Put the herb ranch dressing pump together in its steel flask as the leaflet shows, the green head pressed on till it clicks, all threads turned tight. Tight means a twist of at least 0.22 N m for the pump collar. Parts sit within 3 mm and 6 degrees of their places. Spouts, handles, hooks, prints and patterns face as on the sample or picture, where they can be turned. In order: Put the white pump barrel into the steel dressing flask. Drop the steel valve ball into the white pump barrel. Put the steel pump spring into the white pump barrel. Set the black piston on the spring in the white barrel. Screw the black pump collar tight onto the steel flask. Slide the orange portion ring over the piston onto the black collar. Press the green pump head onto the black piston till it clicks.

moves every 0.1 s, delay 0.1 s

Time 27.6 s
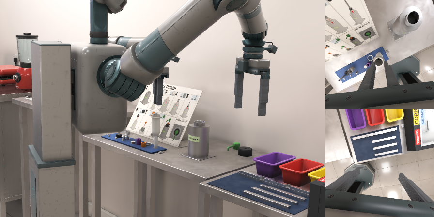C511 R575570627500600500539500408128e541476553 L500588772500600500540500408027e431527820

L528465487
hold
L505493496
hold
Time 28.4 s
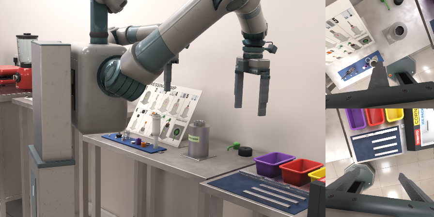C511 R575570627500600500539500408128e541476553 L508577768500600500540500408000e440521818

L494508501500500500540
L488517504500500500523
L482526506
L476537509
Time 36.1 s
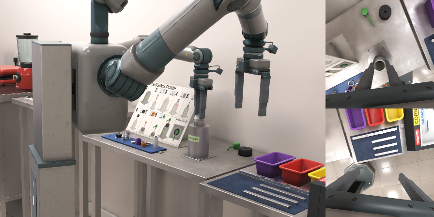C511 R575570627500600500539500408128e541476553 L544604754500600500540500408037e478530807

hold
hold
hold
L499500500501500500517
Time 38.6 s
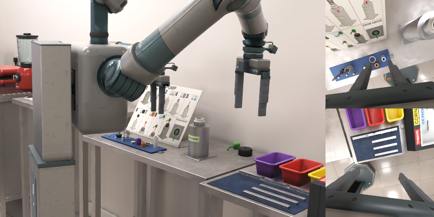C511 R575570627500600500539500408128e541476553 L493605782501600500557500418054e416537820

L436522532500493501500
L437524532500493501500
L439528531500493501500
L441532530501493500500
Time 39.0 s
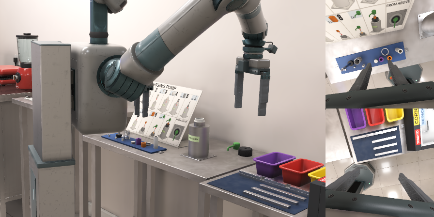C511 R575570627500600500539500408128e541476553 L474612792500600499563499422054e391543815

L445537528501494500500e439515471
L454541523501495500500
L465542517
L478537510
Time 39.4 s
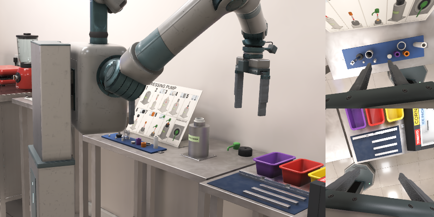C511 R575570627500600500539500408128e541476553 L459625800501600500567499426054e374547807

L488528504
L495516501
hold
hold
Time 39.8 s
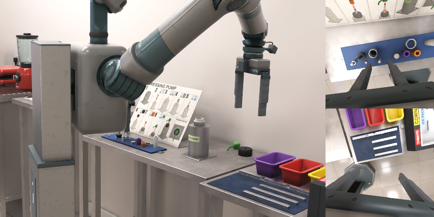C511 R575570627500600500539500408128e541476553 L456632802500600500568500426054e372547806

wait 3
L500499499
L501499498
hold
hold
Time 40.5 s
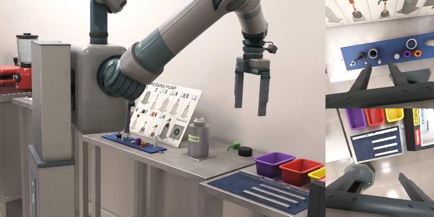C511 R575570627500600500539500408128e541476553 L456632801500600500568500426054e373547806

L500499499
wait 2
L500503500500500500480
L499507500
L499514501
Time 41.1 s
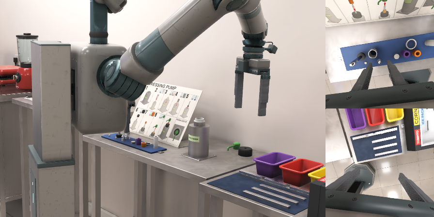C511 R575570627500600500539500408128e541476553 L456633801500600500568500426034e373547807

L499519501
L499519500
L499516500
L499510499
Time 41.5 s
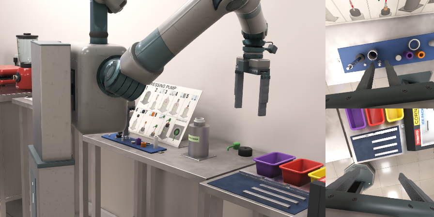C511 R575570627500600500539500408128e541476553 L456638802500600500568500426034e375547807

L499505499500500500500
hold
hold
hold
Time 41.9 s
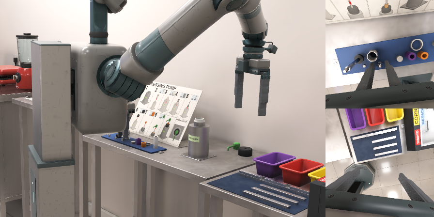C511 R575570627500600500539500408128e541476553 L456640802500600500568500426034e375547808

L500499499500500500466
hold
hold
hold
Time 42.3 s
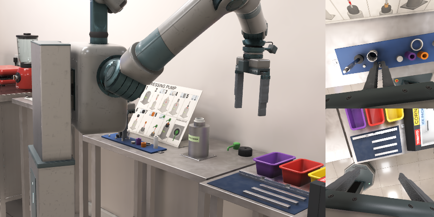C511 R575570627500600500539500408128e541476553 L456640802500600500568500426011e375547808

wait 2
L499498499
L499492499
L500484499
L503470497
L509457494
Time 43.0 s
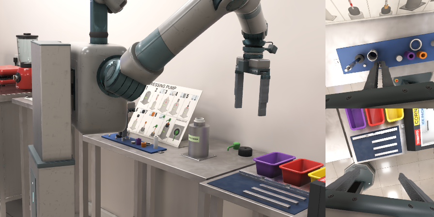C511 R575570627500600500539500408128e541476553 L456637802500600500568500426011e374547807

L520446488
L532442482
L543445476
L551450471
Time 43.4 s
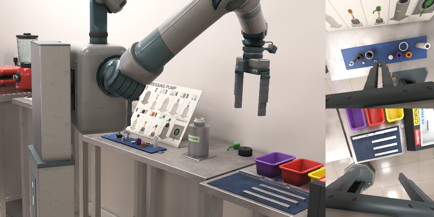C511 R575570627500600500539500408128e541476553 L464620798500600500568500426011e381545811

L557457468
L561463466e579481524
L563468464e583478521
L564472463e588476515
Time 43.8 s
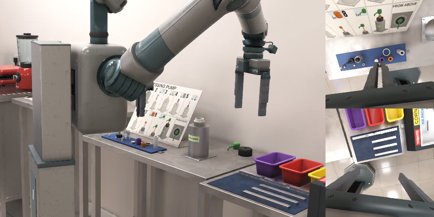C511 R575570627500600500539500408128e541476553 L483608788500600500568500426011e403540818

L565475463e589475509
L566478463e587477504
L567481462e589477497
L568483462e587480492
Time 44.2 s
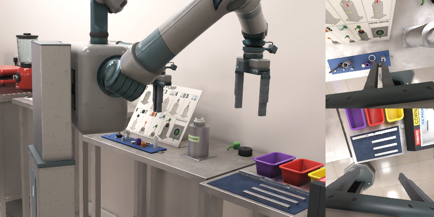C511 R575570627500600500539500408128e541476553 L503601777499600500568501426011e430533820

L568486461e585482487
L568488462e582484482
L568490462
L567492462
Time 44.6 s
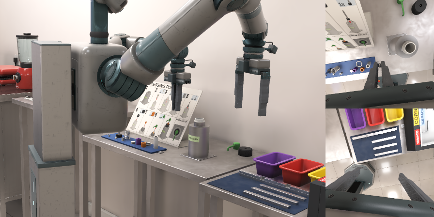C511 R575570627500600500539500408128e541476553 L524598765499600500568501426011e456527816

L562495465
L554499469
L539506478
L525513486
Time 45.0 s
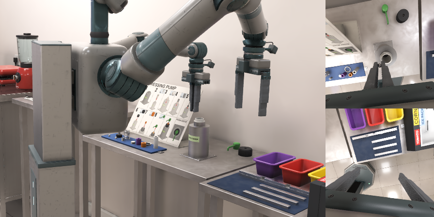C511 R575570627500600500539500408128e541476553 L542597755499600500568501426011e475526808

L512517493
L505518497e508508497
L500514499
hold
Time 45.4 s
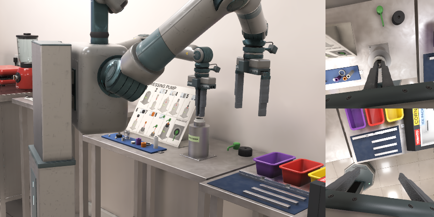C511 R575570627500600500539500408128e541476553 L545602753500600500568500426011e479528806

hold
hold
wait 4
L498499501
hold
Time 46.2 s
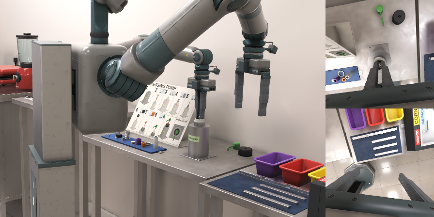C511 R575570627500600500539500408128e541476553 L545603753500600500568500426011e479529806

hold
hold
hold
L499499499500500500539
hold
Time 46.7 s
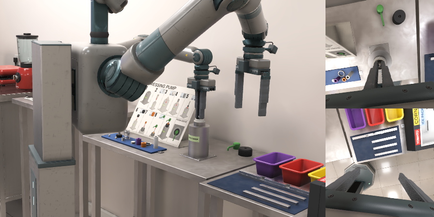C511 R575570627500600500539500408128e541476553 L545603754500600500568500426014e478529807

hold
L499499500
L499496500
L499491500
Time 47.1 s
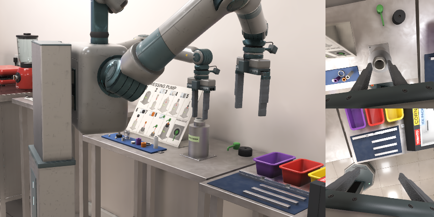C511 R575570627500600500539500408128e541476553 L545603753500600500568500426050e478529807

L494486504500498500500
L484482509500495500500
L470483519500491500500
L456487528500488500500
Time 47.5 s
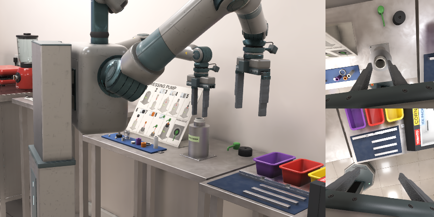C511 R575570627500600500539500408128e541476553 L543600755500600500570500428050e474527808

L445493536500485500500e440500524
L438498540500483500500e430504525
L435502542500482500500e426508522
L435505542500482500500e425512518
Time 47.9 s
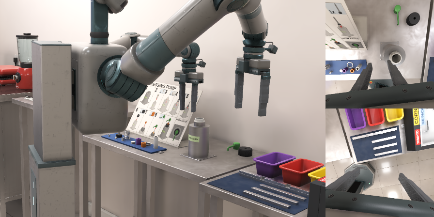C511 R575570627500600500539500408128e541476553 L527597766501600500580500440050e454527816

L435508542500482501500e422515515
L435511542500482501500e421517510
L435513542500482501500
L435514541500482501500
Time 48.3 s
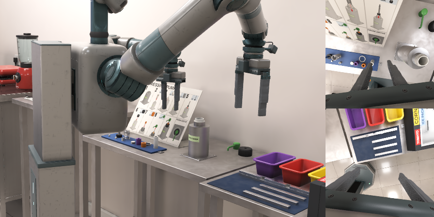C511 R575570627500600500539500408128e541476553 L507600779501600500590499456050e429532820

L436515541500483501500
L436518541500483501500
L437521541501483500500
L437523540501482500500
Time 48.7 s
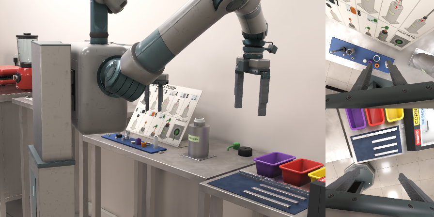C511 R575570627500600500539500408128e541476553 L488605793500600499597500474050e404540818

L439527539501482500500
L441531537500482501500
L447537533500484501500
L457542527
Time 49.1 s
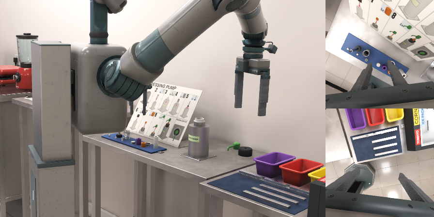C511 R575570627500600500539500408128e541476553 L470614805500600499600500493050e383545812

L469541519501493500500e474507486
L482535511e489506493
L491524505
L497513501
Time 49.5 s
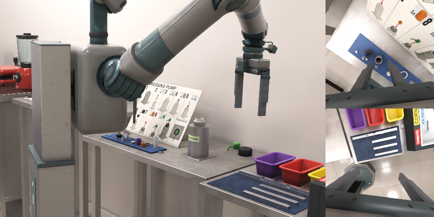C511 R575570627500600500539500408128e541476553 L460626811500600500600500501050e376547808

hold
hold
hold
hold
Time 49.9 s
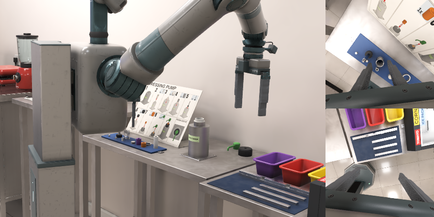C511 R575570627500600500539500408128e541476553 L460629811500600500600500501050e376547808

hold
hold
L500498498
hold
hold
L500499499
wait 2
L500502499
L500506499
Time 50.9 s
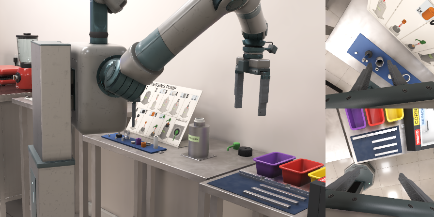C511 R575570627500600500539500408128e541476553 L460629811500600500600500501050e376547808

L500512499
L499516499
L499516499
L499514499
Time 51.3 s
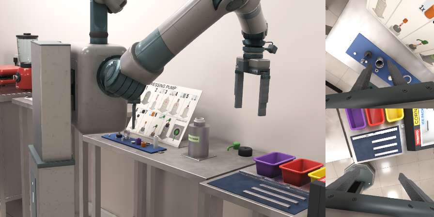C511 R575570627500600500539500408128e541476553 L460633811500600500600500501050e377547809

L500508499500500500500
hold
hold
hold
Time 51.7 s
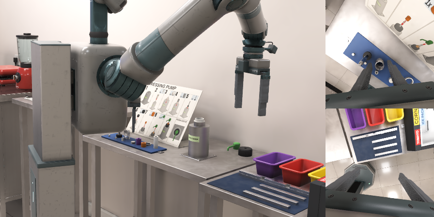C511 R575570627500600500539500408128e541476553 L460636811500600500600500501050e378547809

L499499499500500500460
L499499499500500500460
L499499499500500500465
hold
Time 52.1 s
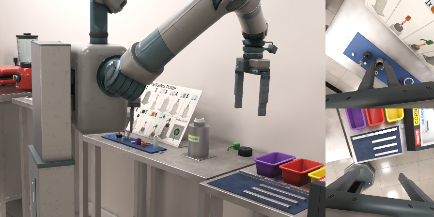C511 R575570627500600500539500408128e541476553 L460636811500600500600500501028e378547809

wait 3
L499494499
L500486498
L505473495
L513462490
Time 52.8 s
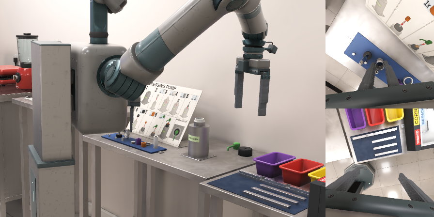C511 R575570627500600500539500408128e541476553 L460633811500600500600500501028e377547809

L525454482
L536452475
L544453469
L549456466
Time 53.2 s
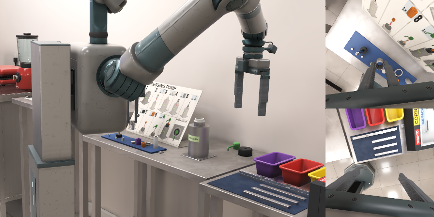C511 R575570627500600500539500408128e541476553 L470619805500600500600500501028e385545813

L552459464
L554461462e567479519
L555464461e570476516
L555466461e573474512
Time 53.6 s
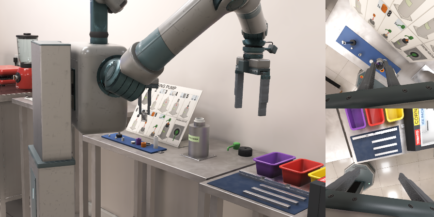C511 R575570627500600500539500408128e541476553 L486607794500600500600500501028e405539819

L556468461e576472507
L557468460
L557470459
L558471459
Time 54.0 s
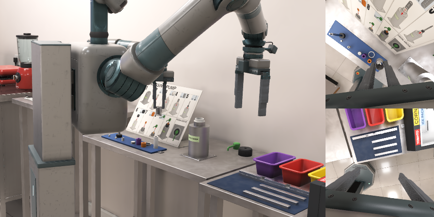C511 R575570627500600500539500408128e541476553 L504597782499600500600501501028e428531820

L558473459
L559475459
L559478458e573478481
L559480458e573479476
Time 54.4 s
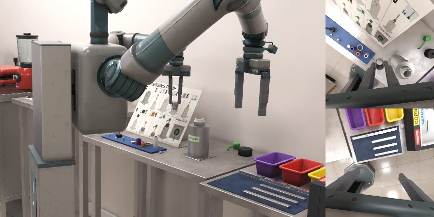C511 R575570627500600500539500408128e541476553 L522590770499600500600501501028e451524816

L559484459e570481473
L556490461e565487472
L547500467
L535509475
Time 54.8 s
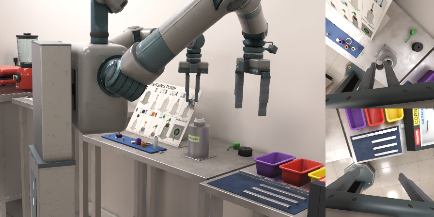C511 R575570627500600500539500408128e541476553 L539586757499600500600501501028e472519808

L521515485
L510516492
L502513497
hold
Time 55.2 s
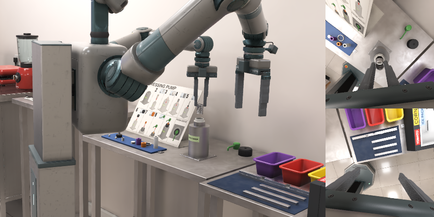C511 R575570627500600500539500408128e541476553 L545591753500600500600500501028e478521805

hold
L499500500
hold
hold
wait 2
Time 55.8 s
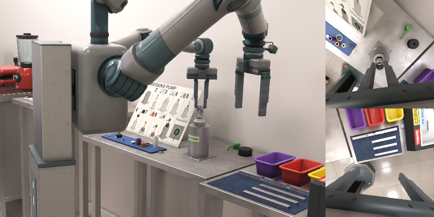C511 R575570627500600500539500408128e541476553 L545592753500600500600500501028e478521806

L498499501
hold
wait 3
L499503500
L498507500
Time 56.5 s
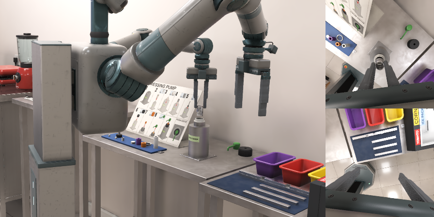C511 R575570627500600500539500408128e541476553 L545592754500600500600500501028e477521806

L498512500
L498516500
L499521499
L499524499
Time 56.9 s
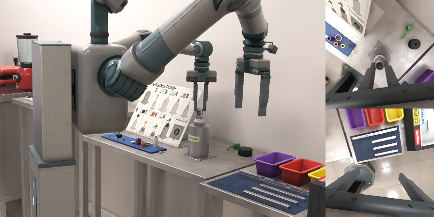C511 R575570627500600500539500408128e541476553 L545597754500600500600500501028e478524806

L499523499
L499519499
hold
L499505500
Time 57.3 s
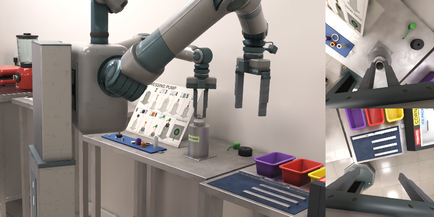C511 R575570627500600500539500408128e541476553 L545603754500600500600500501028e478527806

hold
hold
hold
L499500500500500500517
hold
